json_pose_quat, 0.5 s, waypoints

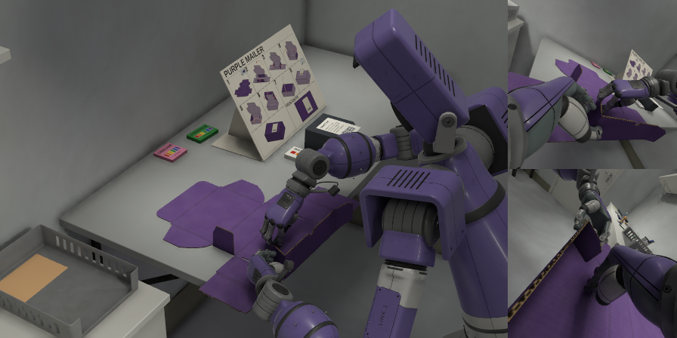R 481 12 15, 16 10 -98, 9 99 11, 0, tips 10 43 120, 22 41 122, 4 52 125, -13 51 122. L 418 104 48, -5 -93 -38, -100 6 -1, 35, tips 14 -24 123, 21 -72 124, 4 -75 124, -13 -80 122. Base. Camera -321 1396 1273, 45 -71 -54, -85 -53 0
{"right": {"position": [0.481, 0.012, 0.015], "rotation": [0.079, 0.050, 0.994, 0.052], "gripper": 0.000, "thumb": [0.010, 0.043, 0.120], "index": [0.022, 0.041, 0.122], "middle": [0.004, 0.052, 0.125], "ring": [-0.013, 0.051, 0.122]}, "left": {"position": [0.418, 0.104, 0.048], "rotation": [0.404, 0.565, -0.607, 0.386], "gripper": 0.035, "thumb": [0.014, -0.024, 0.123], "index": [0.021, -0.072, 0.124], "middle": [0.004, -0.075, 0.124], "ring": [-0.013, -0.080, 0.122]}, "base": [0.000, 0.000, 0.000]}

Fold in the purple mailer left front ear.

{"right": {"position": [0.479, 0.009, 0.002], "rotation": [0.073, 0.051, 0.995, 0.048], "thumb": [0.010, 0.043, 0.121], "index": [0.025, 0.050, 0.125], "middle": [0.003, 0.051, 0.124]}, "left": {"position": [0.419, 0.083, 0.048], "gripper": 0.021, "thumb": [0.015, -0.029, 0.123], "index": [0.021, -0.070, 0.125], "middle": [0.004, -0.076, 0.125], "ring": [-0.013, -0.072, 0.122]}}
